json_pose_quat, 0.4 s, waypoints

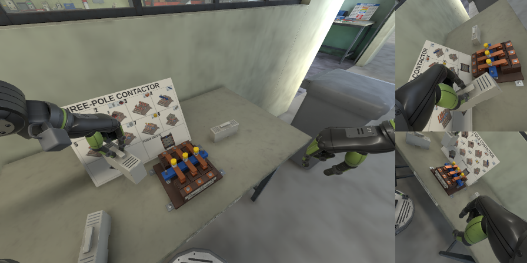R 335 -275 212, 0 0 -100, 43 90 0, 18, tips 15 24 124, 15 70 125, 6 44 74, -10 40 66, -21 39 60. L 335 253 221, 1 1 -100, -90 43 0, 2, tips 18 -35 124, 20 -58 126, 7 -45 63, -10 -43 56, -22 -42 51. Base. Camera 103 9 536, 72 7 -69, 9 -100 0
{"right": {"position": [0.335, -0.275, 0.212], "rotation": [0.001, -0.223, -0.975, -0.001], "gripper": 0.018, "thumb": [0.015, 0.024, 0.124], "index": [0.015, 0.070, 0.125], "middle": [0.006, 0.044, 0.074], "ring": [-0.010, 0.040, 0.066], "little": [-0.021, 0.039, 0.060]}, "left": {"position": [0.335, 0.253, 0.221], "rotation": [0.004, -0.533, 0.846, 0.001], "gripper": 0.002, "thumb": [0.018, -0.035, 0.124], "index": [0.020, -0.058, 0.126], "middle": [0.007, -0.045, 0.063], "ring": [-0.010, -0.043, 0.056], "little": [-0.022, -0.042, 0.051]}, "base": [0.000, 0.000, 0.000]}

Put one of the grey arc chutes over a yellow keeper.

{"right": {"rotation": [0.002, -0.223, -0.975, -0.003], "gripper": 0.017}, "left": {"position": [0.349, 0.213, 0.223], "rotation": [0.003, -0.476, 0.880, 0.001], "gripper": 0.000, "thumb": [0.022, -0.054, 0.117], "index": [0.019, -0.038, 0.119], "ring": [-0.010, -0.041, 0.057]}, "base": [0.000, 0.000, -0.001]}
